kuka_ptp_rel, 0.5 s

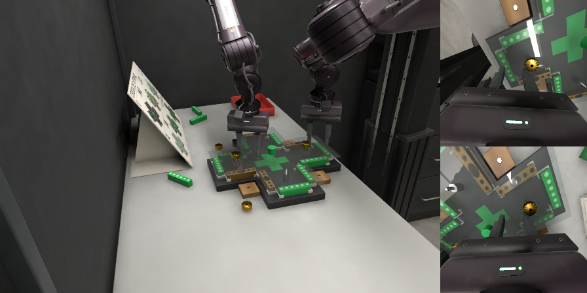R joints 79 24 -121 99 -56 -15 -69, 376 -91 69, 0 1 -100, 79 -61 -1, 38. L joints 63 -7 -119 104 -72 -32 75, 160 -50 69, 0 0 -100, 79 -61 0, 38. Torso joints 910. Base. Camera 747 625 511, -32 -82 -46, -92 39 -6

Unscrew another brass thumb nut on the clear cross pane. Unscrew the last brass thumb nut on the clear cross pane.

R: PTP_REL {A1 2.04, A2 -1.82, A3 -1.62, A4 -4.46, A5 1.26, A6 4.24, A7 -13.01}
R: GRIP(38.4)
L: PTP_REL {A1 0.19, A2 2.62, A3 2.81, A4 -1.90, A5 -0.20, A6 0.67, A7 6.04}
L: GRIP(38.4)
SET_base({forward 0.6, left -0.5, turn_left 0.01})
